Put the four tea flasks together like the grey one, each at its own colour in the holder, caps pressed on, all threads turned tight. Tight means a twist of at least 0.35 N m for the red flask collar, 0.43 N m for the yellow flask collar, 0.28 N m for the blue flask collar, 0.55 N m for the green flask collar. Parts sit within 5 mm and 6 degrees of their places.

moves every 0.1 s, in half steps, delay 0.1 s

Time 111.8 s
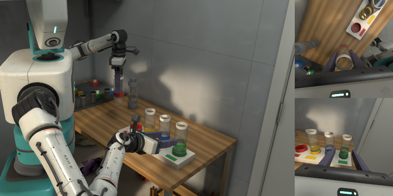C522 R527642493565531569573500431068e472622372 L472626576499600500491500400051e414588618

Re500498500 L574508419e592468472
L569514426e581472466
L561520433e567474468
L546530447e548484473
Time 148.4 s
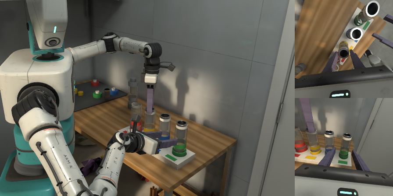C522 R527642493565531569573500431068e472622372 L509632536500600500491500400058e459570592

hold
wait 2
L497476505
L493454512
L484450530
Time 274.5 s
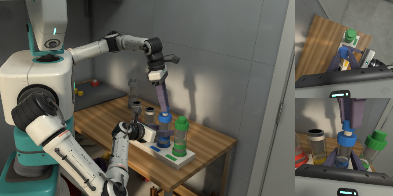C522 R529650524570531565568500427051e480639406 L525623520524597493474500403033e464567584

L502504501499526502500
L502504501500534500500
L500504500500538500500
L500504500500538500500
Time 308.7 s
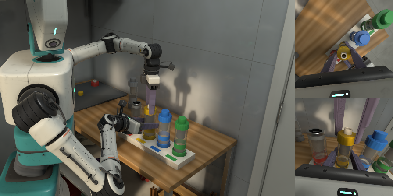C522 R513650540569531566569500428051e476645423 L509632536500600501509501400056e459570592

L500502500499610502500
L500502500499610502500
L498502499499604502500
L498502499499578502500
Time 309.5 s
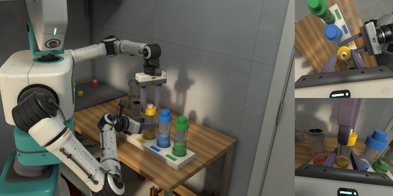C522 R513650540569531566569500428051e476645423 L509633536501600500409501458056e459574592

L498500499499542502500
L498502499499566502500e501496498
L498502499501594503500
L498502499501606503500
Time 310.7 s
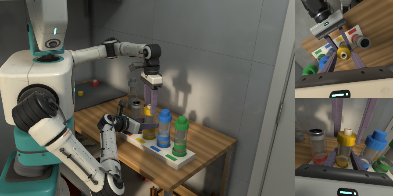C522 R513650540569531566569500428051e476646423 L509633536501600500463501593056e460577592

L498500499501530503500
L498500499501530503500
L498502499499532502500
L497502501499534502500
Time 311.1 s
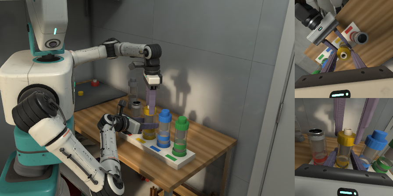C522 R513650540569531565569500427051e476646423 L509633536501600500485500599056e460577592

L497502501500534500500
R500500500500498500500 L500500500500488500500
L502500501
hold
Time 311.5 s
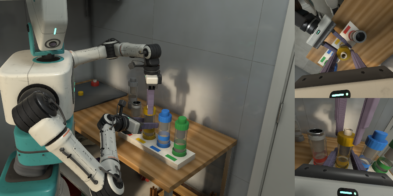C522 R513650540569531566569500428051e476646423 L509633536500600499490501599056e460578592

hold
hold
L502500501501506498500
L502500501503514499500
L499500502503514499500
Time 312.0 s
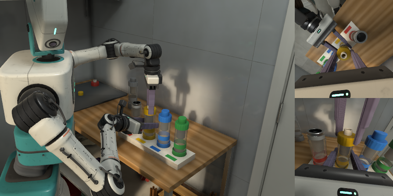C522 R513650540569531565568499427051e476646423 L509633536500600499490501600056e460578592

hold
hold
L501500503502506501500
L501500503502508501500
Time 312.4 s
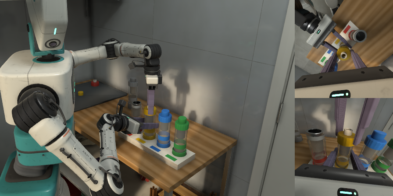C522 R513650540571531564567499426051e476646424 L509633536501600499494501600056e460578592

hold
L499500502
L499500502503506499500
hold
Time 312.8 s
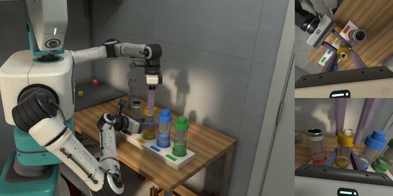C522 R513650540571531563567500426051e476646424 L509633536500600499496501600056e460578592

L499500502503506499515
hold
hold
hold
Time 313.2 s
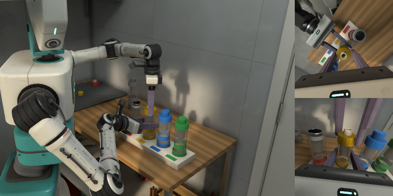C522 R513650540570531564568500426051e475646424 L509633536501600500497500600071e460578592

hold
L500500500
hold
hold
L499474502500496500500
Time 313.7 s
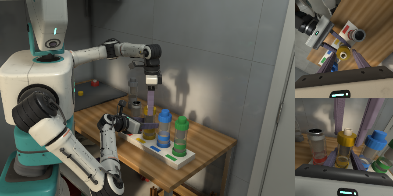C522 R513650540569531565568500427051e476646423 L509633536501600500498500600071e460578592

L495448504500490500500
L486436513498486499500e487462507
L474438527500480500500e472452519
L459456544500476500500e453464538
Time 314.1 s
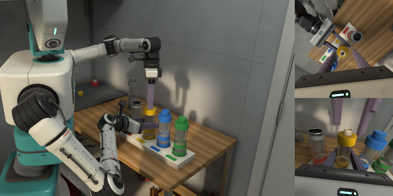C522 R513650540569531565568500427051e476646423 L508624537501600500492500600071e459573593

L444480559499474502500e442488551
L435502572499470502500e427506561
L431516579500466500496
L430526581499464502500
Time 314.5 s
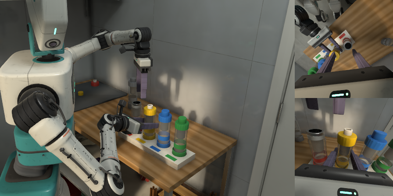C522 R513650540569531565568500427051e476646423 L497618550501600500472500596071e446569603

L430528581501464503493
L433528580501464503500
L434528578502464501500
L436526579502462501492
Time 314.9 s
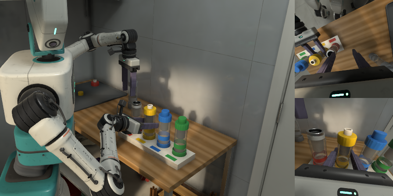C522 R513650540569531565568500427051e476646423 L481624567501600500447501585069e425575615

L438524578499462502494
L439522576499464502500
L439520576502464501500
L439520576502462501500
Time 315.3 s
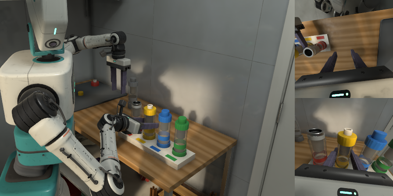C522 R513650540569531565568500427051e476646423 L468630585501600500425501566058e403580619

L439518576502462501494
L441518577502464501500
L441516577500464500500
Re500500500 L441516577500462500500e431520477
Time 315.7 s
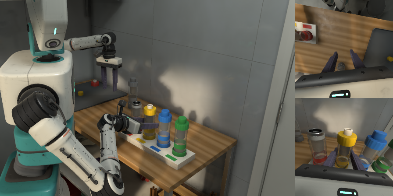C522 R513650540569531565568500427051e476646423 L454634601501600500410500543052e383584617

L438514578502462501496
L440514579502464501500
L440514579501464503500
L439514581502464501500
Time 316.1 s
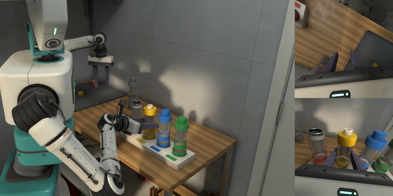C522 R513650540569531565568500427051e476646423 L441637619501600500401501516048e368588612

L438516583502462501500e466512480
L436516582500462500500
L435518584500464500500
L435520585502464501500
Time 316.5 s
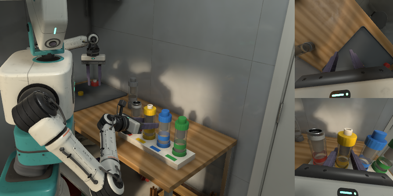C522 R513650540569531565568500427051e476645423 L428640637500600500401500487048e360589607

L435522585502464501500e490504493
L435526585502466501500e498504499
L437530584502468501500e502498501
L443536578504470502500e510498507
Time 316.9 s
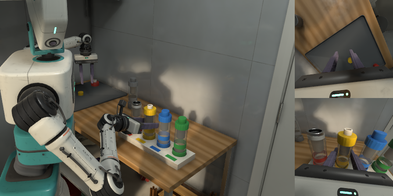C522 R513650540569531565568500427051e476645423 L413646655500600499408500461048e358589606

L449542570502474501500e512502507
L459546553502482501500
L474546536502490501500
L487538520
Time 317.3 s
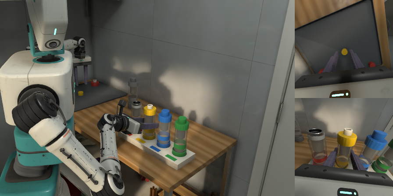C522 R513650540569531565568500427051e476646423 L401655670500600499417499444048e361590607

L495528509
L501516503
hold
hold
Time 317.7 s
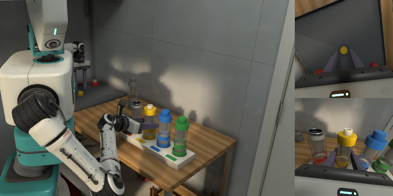C522 R513650540569531565568500427051e476646423 L399661673499600500418499443048e362590608

hold
hold
Re495492497 L500514500e498492499
L500528500
L500532500
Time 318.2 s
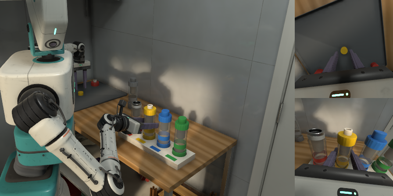C522 R513650540569531565568500427051e476645423 L400662673499600500418500443048e362589608

L500530500
L501524498
L500516500
L500508500
